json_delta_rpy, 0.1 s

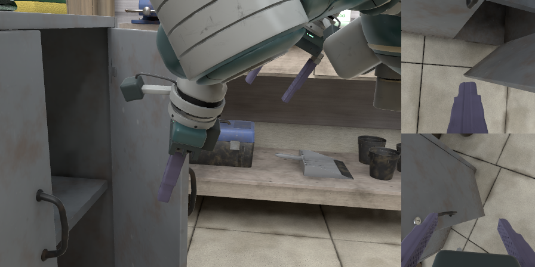R 361 -14 769, 42 27 -87, -38 -82 -44, 80. L 262 303 651, 40 2 -91, 77 -55 33, 0. Camera -204 607 893, 76 -60 -26, -61 -79 3

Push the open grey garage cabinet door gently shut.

{"right": {"position": {"x": 3.8, "y": -1.6, "z": -0.2}, "rotation": {"roll": 0.6, "pitch": -1.5, "yaw": -0.3}}, "left": {"position": {"x": 3.5, "y": -6.8, "z": -5.4}, "rotation": {"roll": -0.3, "pitch": -1.4, "yaw": 1.6}, "grip": 0.01}}
